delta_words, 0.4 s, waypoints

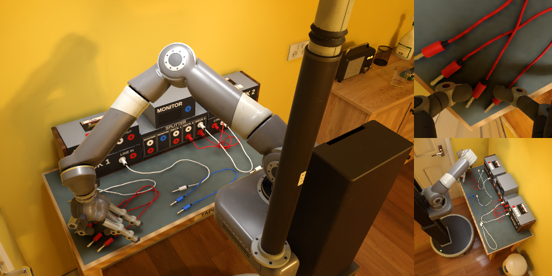R -300 978 707, 7 100 0, 100 -7 -3, 31, tips 0 -28 158, 30 123 159, 0 26 160, -30 124 157. Camera 996, 3 63 78, 100 -4 0

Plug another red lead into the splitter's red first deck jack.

R down 11 tipaway 0 close 1t500500501i500503497m500500500r500500500
